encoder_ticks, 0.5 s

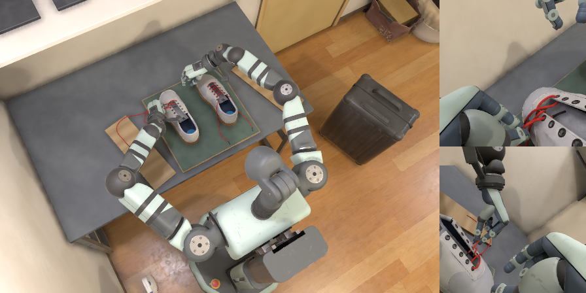R joints 100 23 73 50 33 -50 -107, 641 -70 927, 4 31 -95, 24 92 31, 9, tips 13 24 105, 13 54 105, 5 37 63, -8 34 56. L joints 108 28 56 93 25 19 -26, 624 59 855, 15 -34 -93, -98 6 -18, 0, tips 13 -35 104, 14 -43 106, 6 -37 56, -8 -35 50. Torso joints 640. Base. Camera -30 280 2260, 27 -23 -94, -51 -86 6
3189,2305,2880,2615,2424,1477,832,9,13,24,105,13,54,105,5,37,63,-8,34,56,3278,2362,2682,3110,2329,2269,1747,0,13,-35,104,14,-43,106,6,-37,56,-8,-35,50,640,0,0,2048

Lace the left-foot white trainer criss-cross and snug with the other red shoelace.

3189,2305,2880,2615,2424,1477,832,10,13,24,105,13,55,105,5,37,63,-8,34,56,3280,2361,2683,3111,2336,2271,1753,0,13,-35,104,14,-44,105,6,-37,58,-8,-34,52,640,0,0,2048
